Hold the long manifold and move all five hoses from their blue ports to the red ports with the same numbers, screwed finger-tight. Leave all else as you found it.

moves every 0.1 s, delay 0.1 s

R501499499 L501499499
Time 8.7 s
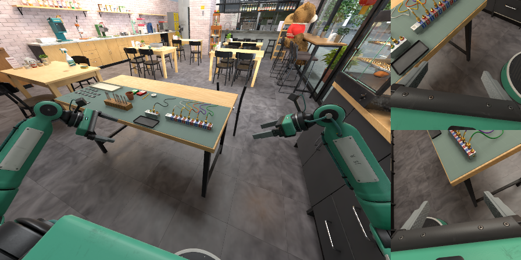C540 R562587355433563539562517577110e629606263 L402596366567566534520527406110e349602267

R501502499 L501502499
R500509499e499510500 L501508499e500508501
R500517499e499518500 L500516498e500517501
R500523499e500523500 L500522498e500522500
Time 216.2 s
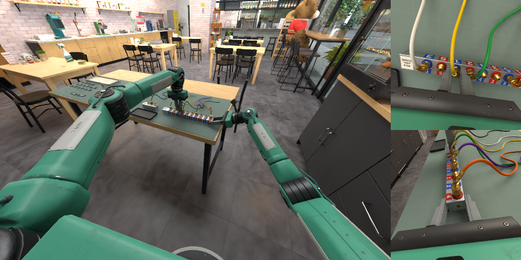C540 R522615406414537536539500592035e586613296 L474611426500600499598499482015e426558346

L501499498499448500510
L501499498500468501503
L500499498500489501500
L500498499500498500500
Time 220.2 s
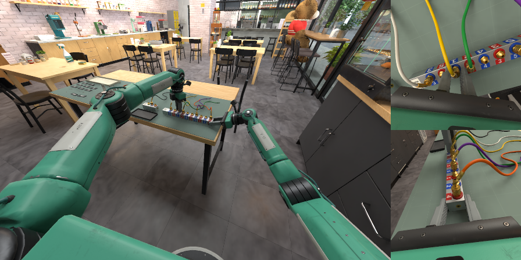C540 R528615404414537536538500592035e592613295 L480612425500600498544499410015e433558344

L501499499500468500500
L501499498500448500500
L501499499500444500493e505498499
L501499499500444500500
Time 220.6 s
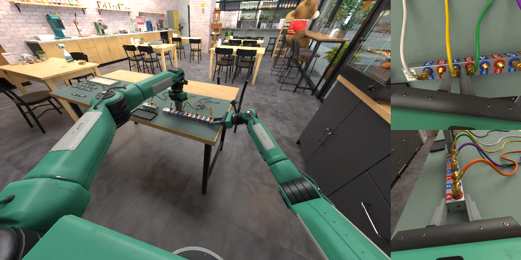C540 R528615404414537536538500592035e592613295 L480612425500600498588499453015e433558344

L500499499500444501500
L500499499500445501500
L500499499500449501510
L500499499500468500503
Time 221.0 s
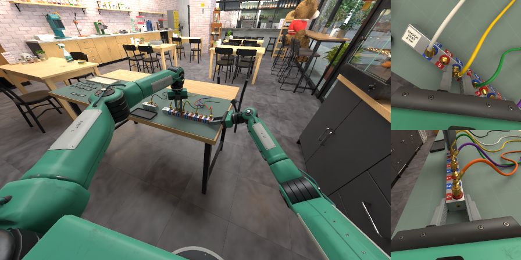C540 R522615406414537536539500592035e586613296 L474611426500600498595500532016e427557346

L500499499500488500500
L500499498
L500498498501504501500
L500498498501523500500
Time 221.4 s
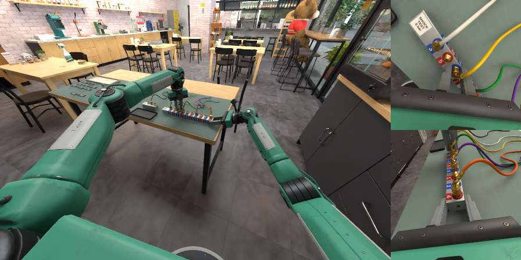C540 R522615406414537536539500592035e586613296 L474611426500600498592501540018e427557346

L500499498500544500500
L501499498500554500500
L501499499500556500500
L500499499500555500500
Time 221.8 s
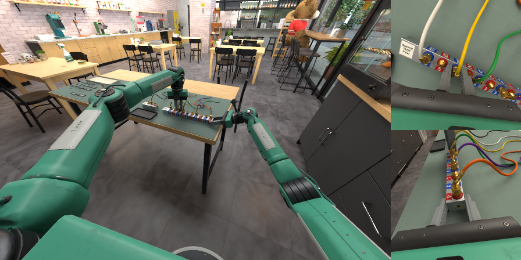C540 R522615406414537536539500592035e586613296 L474611426500600498595500467018e427557346

L500499498500555499500
L500498498500556499500
L500498498501548500492
L501499499501510500500
